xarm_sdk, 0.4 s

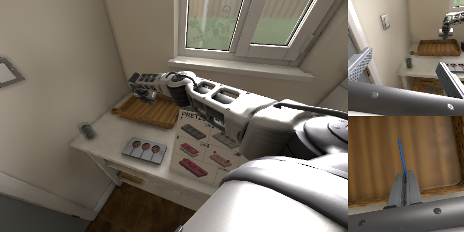R 675 -286 149, 27 -36 -89, -80 -60 0, 4. L 339 423 423, 77 -63 -7, -61 -71 -35, 110. Base. Head -36 42. Camera 108 -49 576, 60 -44 -67, -59 -81 0
right.set_servo_cartesian([675.4, -286.1, 148.9, 179.8, -26.9, -52.9])
right.set_gripper_position(34)
left.set_servo_cartesian([339.2, 423.2, 423.3, -101.3, -69.0, -118.7])
left.set_gripper_position(850)
base.move(0.0, 0.0, 0.0)
head.move(-36.1, 42.0)

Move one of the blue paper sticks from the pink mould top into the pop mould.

right.set_servo_cartesian([645.5, -192.5, 148.1, 179.9, -28.8, -52.5])
right.set_gripper_position(48)
left.set_servo_cartesian([339.1, 423.1, 423.3, -101.2, -69.0, -118.8])
head.move(-36.0, 42.0)
